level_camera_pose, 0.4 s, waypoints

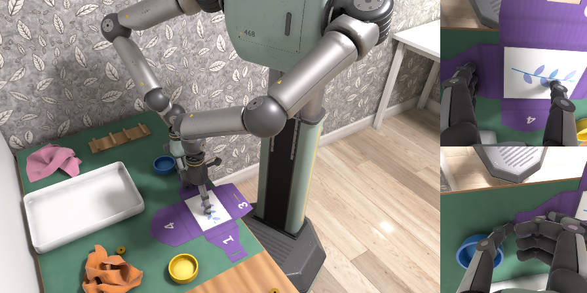R -156 923 977, 5 99 -11, 48 -12 -87, 2, tips 0 -8 148, 23 11 108, 0 12 109, -23 11 108. L -94 925 846, 1 100 -4, 46 -4 -88, 126, tips 0 76 145, 23 -73 147, 0 -73 147, -23 -73 147. Base. Camera 1705, -1 64 77, 100 2 0
R461731494505599489548488413002t500500500i500500500m500500500r500500500 L477731462501600496546496412126t500500500i500500500m500500500r500500500 B500500500

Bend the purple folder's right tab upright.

R461731493506599488547487413000t500520491 L477733461503600491546491412126i500508503m500501500r500499500
